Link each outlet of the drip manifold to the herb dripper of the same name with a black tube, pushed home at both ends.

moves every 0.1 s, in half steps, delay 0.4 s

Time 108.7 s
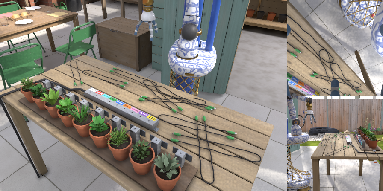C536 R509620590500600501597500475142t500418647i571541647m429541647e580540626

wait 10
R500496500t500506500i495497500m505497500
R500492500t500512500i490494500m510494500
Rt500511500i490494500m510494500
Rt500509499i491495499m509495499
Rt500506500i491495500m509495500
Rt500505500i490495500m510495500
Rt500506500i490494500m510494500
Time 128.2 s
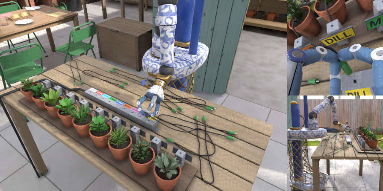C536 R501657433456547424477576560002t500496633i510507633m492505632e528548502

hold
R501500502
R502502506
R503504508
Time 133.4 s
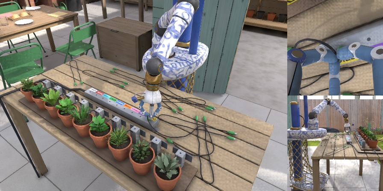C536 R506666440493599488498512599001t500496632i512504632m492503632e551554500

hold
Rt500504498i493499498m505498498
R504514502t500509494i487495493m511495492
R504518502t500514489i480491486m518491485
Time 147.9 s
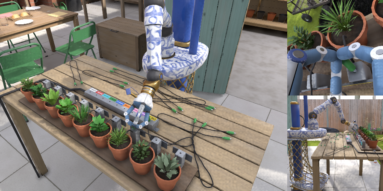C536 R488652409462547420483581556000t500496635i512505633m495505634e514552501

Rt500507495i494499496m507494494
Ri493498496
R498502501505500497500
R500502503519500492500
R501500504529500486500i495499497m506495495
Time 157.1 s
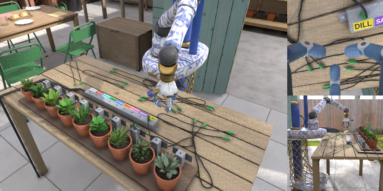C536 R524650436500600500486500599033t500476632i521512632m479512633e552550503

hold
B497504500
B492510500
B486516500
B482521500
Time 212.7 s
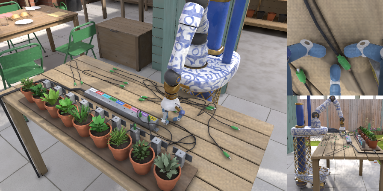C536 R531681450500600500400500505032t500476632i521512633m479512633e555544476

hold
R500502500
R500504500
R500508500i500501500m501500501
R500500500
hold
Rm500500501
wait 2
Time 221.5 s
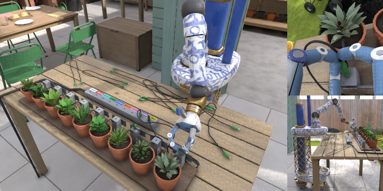C536 R531651376461547421461570560002t500497633i511507633m490505631e550553470

Rm504498498
R501502502t500505496i493495495m504498497
Rt500506496i492495495m505497497
Rt500507495i492495494m505497496
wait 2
R501502504514500495500t500506496i493495495m504498497
R502502506528498487500t500505497i494496496m503498498
R503502508533498484500
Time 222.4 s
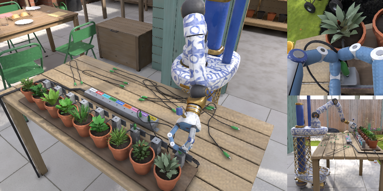C536 R531651376461547421461570560001t500497633i511507633m491505631e550553470

R503502508534498486500t500504497i495497497m502499499
R506504505529498486500
R506512508525500487500i495498497
R505510506523500488500m501499499e628516472
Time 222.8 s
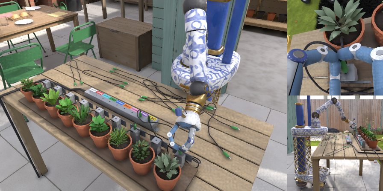C536 R531652377465559427465564569002t500497633i511507633m491505631e552550472

R507502500523498488500t500504498i495500498e652542465
R509498499526498489500
R508500501531498488500e568554471
R502504506532498487500
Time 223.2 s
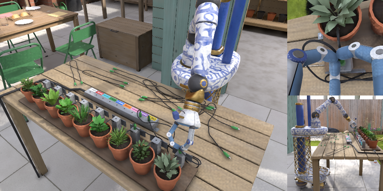C536 R531653379472575441470552580002t500497633i512504632m491505631e564547471

R502506506532498487500
R501506504533500488500
R500508503535498487500
R498510501534498486500
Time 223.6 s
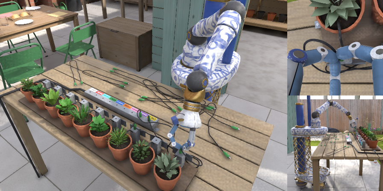C536 R533652380481588457472537589002t500497633i512504632m490506631e587556465

R496510501534498486500
R497512500532498487500
R498512501522500489500
R497510502
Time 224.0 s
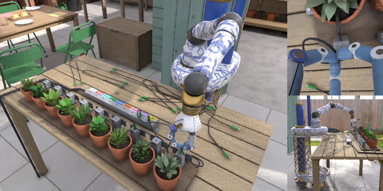C536 R534653381492598483474515595002t500498633i512505632m490506631e582568458

Rt500502499
hold
hold
R497508500
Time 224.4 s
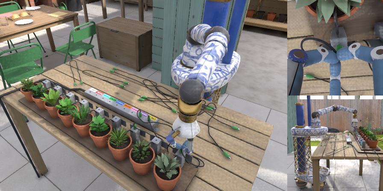C536 R534654381499600498474501597001t500498632i511505631m490506631e573576454

R495510496t500506496i491496496m506496496
R495514496t500511492i485493490m513492490
R496518498t500515487i479489483m519489483
R497518500t500514488m518489484
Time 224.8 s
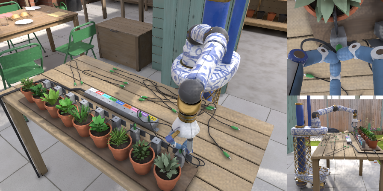C536 R534654381499600498474502597001t500498632i511505631m490506631e572577454

R498520501
R500522500
R500524500t500512491i482490487m516490487
Rt500510493i485492490m513491490
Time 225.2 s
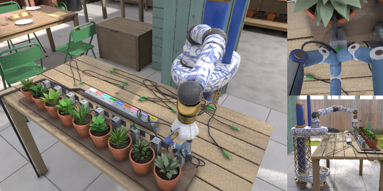C536 R533655381499600498474502597000t500500630i509505630m492506630e571579453

Rt500508495i488493493m510493493
Rt500505497i491495496m507495496
Rt500503499i494497498m504497498
Rt500502500i496499500m502499500
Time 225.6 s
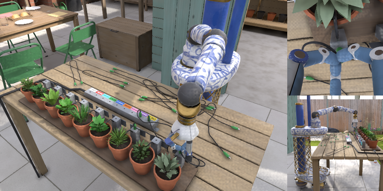C536 R533656381499600498474502597000t500500630i509505630m492506630e571579453

R498512501t500496501i500501500m499501500
R498506501t500485502i506505502m493504502
R498502501t500478503i510508502m489506502
R500498500t500479503i509509503m490506502
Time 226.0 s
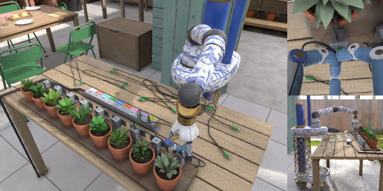C536 R533656381499600498474502597000t500499631i510504630m491505630e571579453

R499494498t500488500
R500492500t500496499
R501490502t500500499i501501500
R502486503t500501500
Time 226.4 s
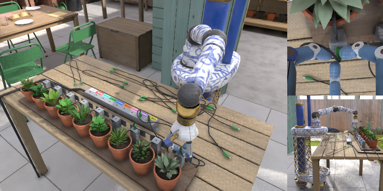C536 R533656381499600498474501597026t500479633i518510632m482510632e571579453

R506480508
R510474515
R514466519500496500500
R518462522501486502500
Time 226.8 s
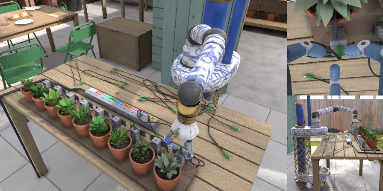C536 R533655381499600498474502597033t500475632i521512633m479512633e571578454

R525462529501460502500e536456519
R536462536501434502500
R539468541501422502500
R540476542503420500500
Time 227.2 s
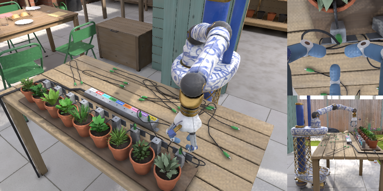C536 R536647385499600498470502595033t500476632i521512633m479512633e576570456

R540484542503418500500
R539488541501418502500
R541492540501418502500
R542496541501418502500
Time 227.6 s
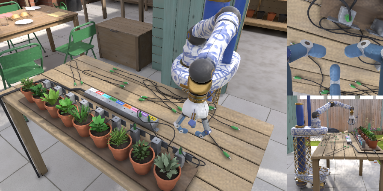C536 R543641392499600498430501571033t500476632i521512633m479512633e583560461

R539498541501420502500
R541502540501418502500e509468533
R541504540503418500500e508472531
R541506540503420500500
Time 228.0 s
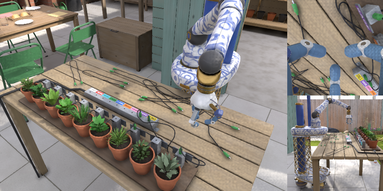C536 R554638402499600498400499509033t500476632i521512633m479512633e587546472

R539510541501420502500
R539512541501418502500
R540512538501420502500
R540516538500418500500
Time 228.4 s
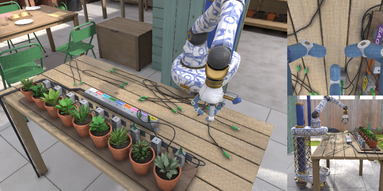C536 R563639410499600499414499449033t500476632i521512633m479512633e588539480

R540518538502420499500
R539520541503420500500
R538522539501418502500
R538524539500418500500
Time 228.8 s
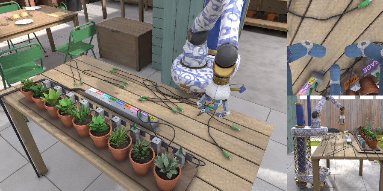C536 R571642418499600499453498412033t500476632i521512633m479512633e588535485

R537528538500420500500
R538530536500420500500
R538534536503420500500e504502499
R537538535503420500500e505504494
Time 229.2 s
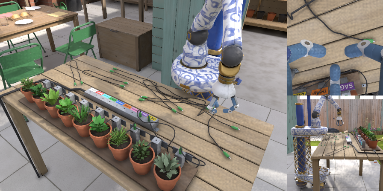C536 R579647426499600499514499401033t500476632i521512633m479512633e586531489

R536544533500420500500
R533548536500422500500
R532558534500426500500
R531566529500434500500
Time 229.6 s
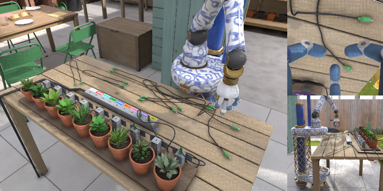C536 R589655435499600500574501432033t500476632i521512633m479512633e586531490

R521560519500460500500
R510544510
R503522505
R500506500
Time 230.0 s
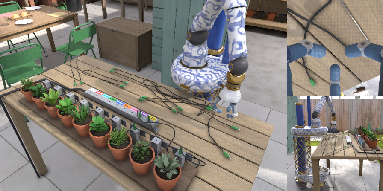C536 R596668442499600500598501482033t500476632i521512633m479512633e586535484

hold
hold
R504500495500498500500
R506502488
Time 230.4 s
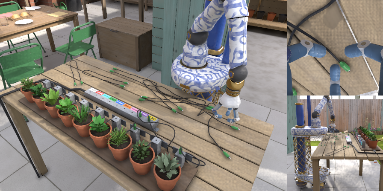C536 R598674444499600500599501488033t500476632i521512633m479512633e588538480

R512506479500494500500
R515510472500490500500
R515518472500488500500
R513524476500488500500
R507530483499490498500
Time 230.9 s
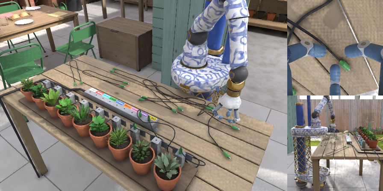C536 R598674442499600500599501489033t500476632i521512633m479512633e588539480

R505532489499492498500
R504524495
R503514498500498500500
R500506500
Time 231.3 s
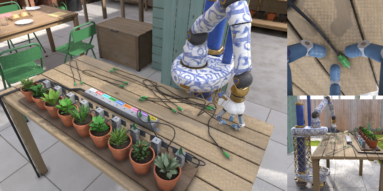C536 R602679436499600500600501498033t500476632i521512633m479512633e589545473

R500506500i500500501
hold
hold
R500504500m500501501
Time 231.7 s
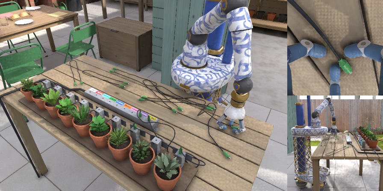C536 R602683435500600500600500501032t500476632i521512632m479512632e590548471

Rt500499501
hold
Ri499500502m500501502
Rt500499502
hold
R500504500t500502501i498499501m502500501
Rt500505500i495497500m505498500
hold
Rt500504500i496497500m504497500
Rt500503500i496498500m504497500
Rt500503500i496498500m504498500
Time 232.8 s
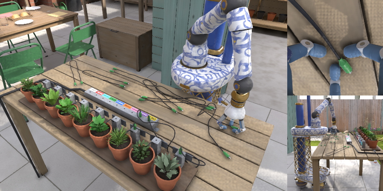C536 R602683435500600500600500501028t500478633i519511633m481511633e590548471

Rt500503500i496498500m504498500
Rt500503501i496498501m504498501
Rt500504501i501501501m499500501
Rt500504501
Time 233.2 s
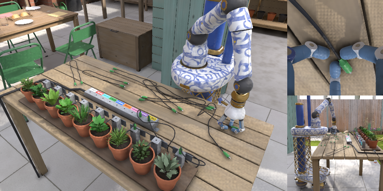C536 R602683435500600500600500501018t500482632i514508632m486508632e590548471

Rt500504500
Rt500504500
Rt500504500
Rt500504501
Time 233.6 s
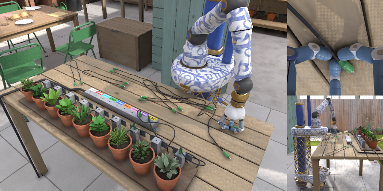C536 R602683435500600500600500501011t500487632i512507632m489506632e590548471

Rt500504501
Rt500504501
Rt500504501
Rt500505500
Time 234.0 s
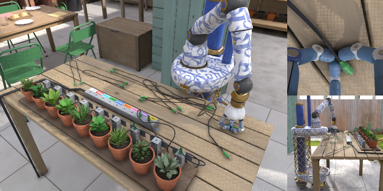C536 R602683435500600500600500501008t500492632i512507632m488507632e590548471

Rt500500499i499499500m501500500
Rt500502498i496496498m505498498
Rt500504497i493495496m507496496
Rt500505497i493495496m507496496
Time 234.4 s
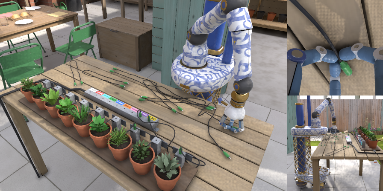C536 R602683435500600500600500501006t500497632i513508632m487507632e590548471

R498500501
R500492500
R498482501t500503498i495496497m504497497
R497470502t500502499i497497498m502499499
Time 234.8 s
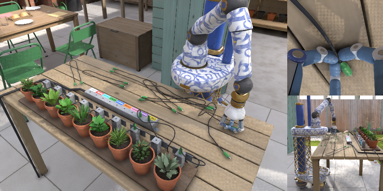C536 R602683435500600500600500501002t500498631i511507631m490506631e590548471

R497462502t500501500i498498499
R495458503
R492458503e495472528
R494474502t500502499
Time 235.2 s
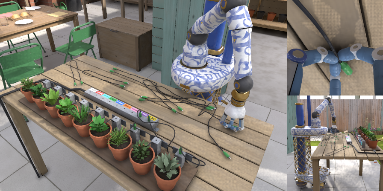C536 R602681435500600500600500501002t500498631i511507632m490506631e589547472

hold
hold
hold
hold
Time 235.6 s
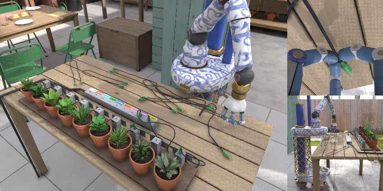C536 R601672436500600500600500501003t500497632i512507632m490506631e588540478

hold
hold
hold
hold
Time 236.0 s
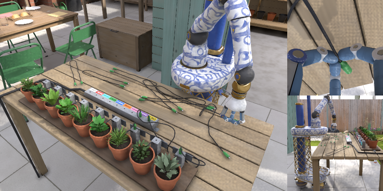C536 R601672436500600500600500501003t500497632i512507632m490506631e588540478

hold
R493482497498506501500
R485462493496516501500
R472452488490542503500
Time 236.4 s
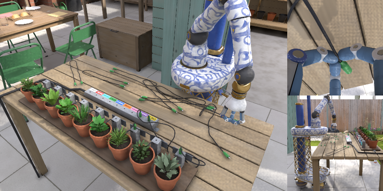C536 R601672436500600500600500501003t500497632i512507632m490506631e588540478

R461452484485568503500
R457454481481580501500i496497498
R453458479480580500500t500503498i496497497m503498498
R449462477480580497500i495496497m504498498
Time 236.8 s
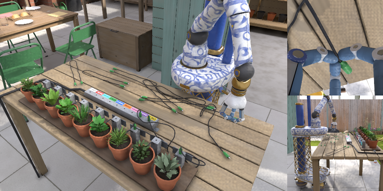C536 R597665434498600496599501485003t500497632i512507632m490506631e587536483

R448466476479580495500t500504497i494496496m505497497
R448468476477578492500
R448470476476578490500t500505497i493495495m506497496
R445472475475578489500
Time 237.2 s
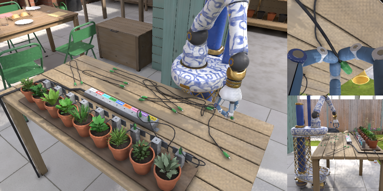C536 R587656429493599484573494432002t500497632i511507632m490506631e590530492

R445476475472576485500
R445476475470576482500
R445476475472574481500
R444478474469572478500
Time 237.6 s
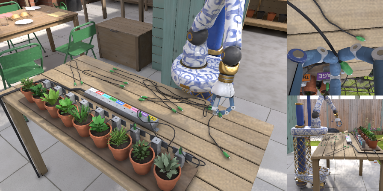C536 R576649424488596474528478407002t500498632i511507632m491505631e591529495

R443482472468572476500
R443482475467572472500
R444482474466570470500
R443484475466566470500
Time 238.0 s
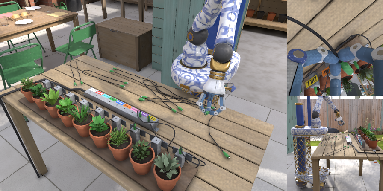C536 R564644418482591462471458414001t500498632i511507632m491506631e592528497

R444486474465564468500
R443486475463564465500
R441486473460564462500
R443488475459560460500
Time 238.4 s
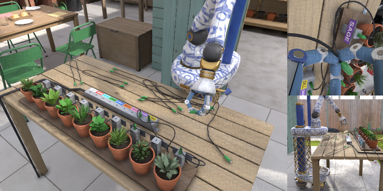C536 R551640412476584451424453456001t500498632i511507632m491506631e589528496

R444490474459558460500
R444492474459556456500
R444496474457554454500
R443500475456552453500
